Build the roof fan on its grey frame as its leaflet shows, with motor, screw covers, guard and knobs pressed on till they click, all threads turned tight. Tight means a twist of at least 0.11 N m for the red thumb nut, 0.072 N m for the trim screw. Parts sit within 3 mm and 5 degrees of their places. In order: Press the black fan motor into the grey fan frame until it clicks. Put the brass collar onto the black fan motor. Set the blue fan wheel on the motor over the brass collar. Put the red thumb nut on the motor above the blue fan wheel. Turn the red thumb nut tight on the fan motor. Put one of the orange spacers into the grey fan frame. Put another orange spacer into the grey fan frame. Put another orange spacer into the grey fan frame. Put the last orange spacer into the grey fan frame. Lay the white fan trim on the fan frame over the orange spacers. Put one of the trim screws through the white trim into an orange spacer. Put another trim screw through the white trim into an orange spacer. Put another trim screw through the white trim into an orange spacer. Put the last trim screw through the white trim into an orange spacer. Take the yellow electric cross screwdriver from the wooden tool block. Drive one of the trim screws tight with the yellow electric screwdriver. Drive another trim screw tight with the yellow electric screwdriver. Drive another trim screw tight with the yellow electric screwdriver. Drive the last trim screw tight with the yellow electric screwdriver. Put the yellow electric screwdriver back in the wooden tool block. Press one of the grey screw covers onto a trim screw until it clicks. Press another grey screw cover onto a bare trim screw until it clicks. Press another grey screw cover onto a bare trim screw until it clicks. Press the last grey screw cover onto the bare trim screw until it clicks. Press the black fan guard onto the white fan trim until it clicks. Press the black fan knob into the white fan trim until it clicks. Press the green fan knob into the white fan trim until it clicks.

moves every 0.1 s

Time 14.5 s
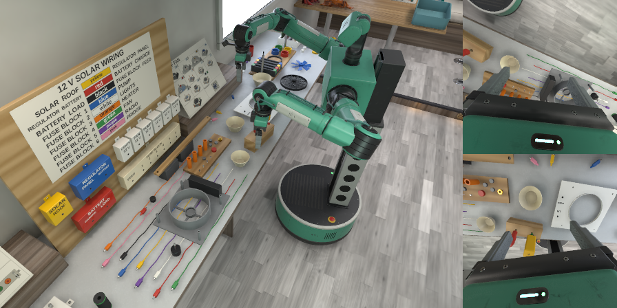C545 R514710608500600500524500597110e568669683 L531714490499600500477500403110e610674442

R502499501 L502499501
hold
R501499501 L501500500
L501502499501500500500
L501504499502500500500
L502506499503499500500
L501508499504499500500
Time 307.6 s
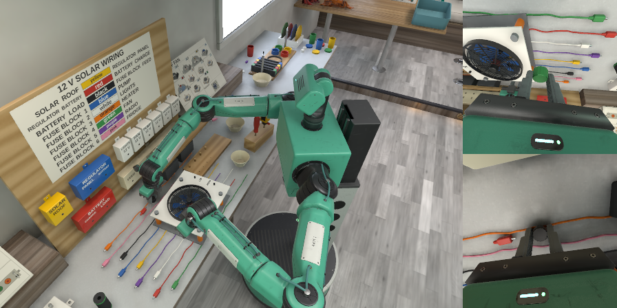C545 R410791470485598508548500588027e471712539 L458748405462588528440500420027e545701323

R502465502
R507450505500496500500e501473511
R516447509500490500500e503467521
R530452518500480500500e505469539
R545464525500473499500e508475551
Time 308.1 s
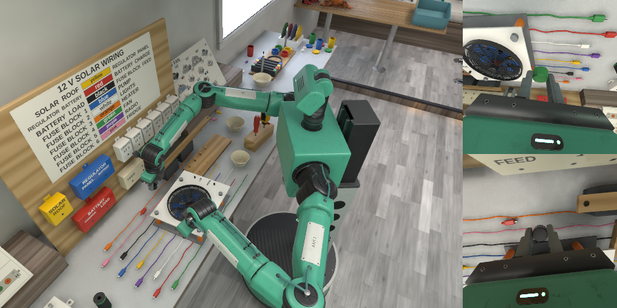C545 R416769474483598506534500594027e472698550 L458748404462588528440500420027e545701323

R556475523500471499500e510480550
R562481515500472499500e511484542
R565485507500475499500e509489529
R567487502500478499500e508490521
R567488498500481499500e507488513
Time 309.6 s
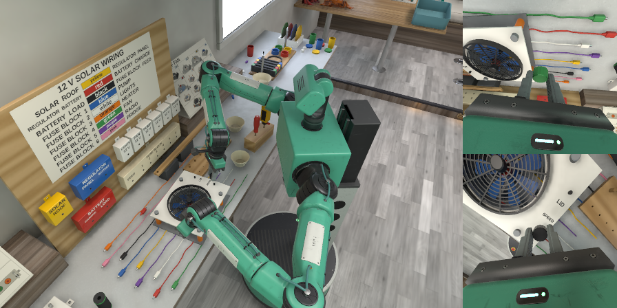C545 R480760477485599493459500591027e479688571 L458748405462588528440500420027e545701323

R505525503e496512498
R505527502e496512496
R503520501e497510496
R502514501e497510499
R502512501
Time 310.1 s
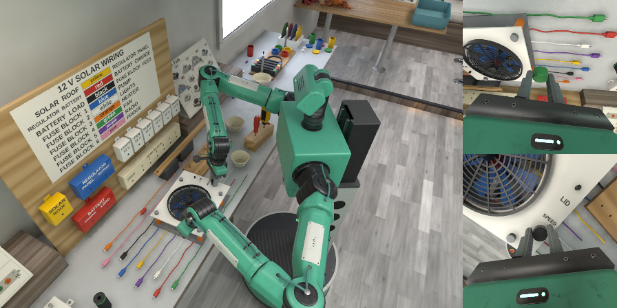C545 R481771477484599493459500591027e477692569 L458748405462588528440500420027e545701323

R502514501
R501512501499500500500
R501509501
hold
hold
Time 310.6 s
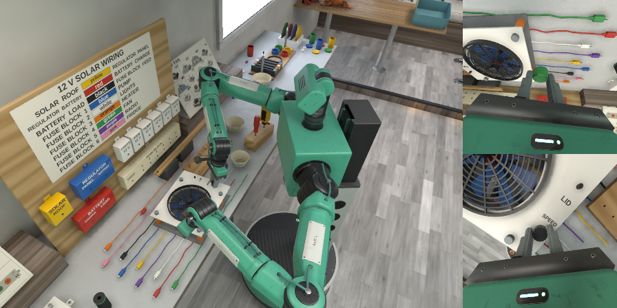C545 R481773477483598492459500591027e477694570 L459748405462588528440500420027e545701323

R501503501
R501498501
R501497501
hold
hold
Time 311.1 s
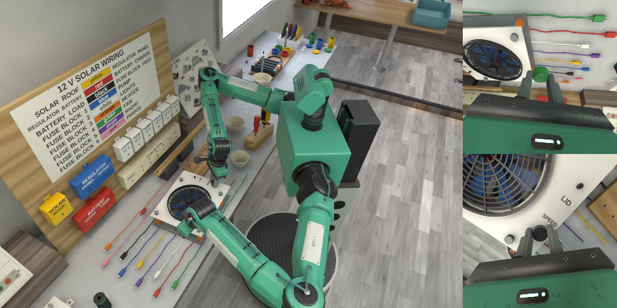C545 R481773477484598492459500591027e477694570 L458748405462588528440500420027e545701323

hold
R501497500500500500508 L501500517500502500500
R501497500500500500516 L500501535500504500500
L499502551500506500500
R501497502 L499503559500508500500e454487523
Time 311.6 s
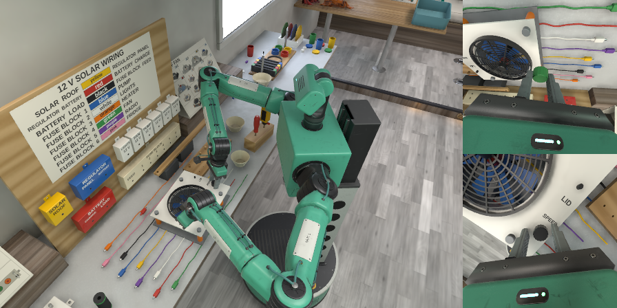C545 R481772477484598493459500591043e477694570 L458749417464588530436500423027e535699327

R501485502 L500503563500508500500e450484530
R501472503 L500502563500508500500
R504465511 L500501563500508501500
R508465522e514479524 L500502563500508501500
R512470538 L500503564500508500500
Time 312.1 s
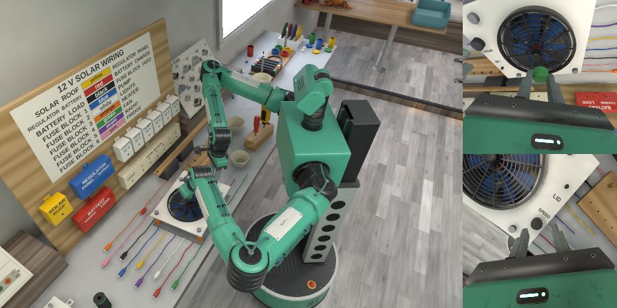C545 R482759481484598492459500591043e481686576 L457751449468588535426499433027e510692345

R516476549 L500502564501508500500e458493546
R518480555 L500502564501508500500e461494549
R518480555 L500503563500508500500e464497550
R517480553501500500500 L500505560500508500500e467502552
R516481549 L500507553500507501500e473506547
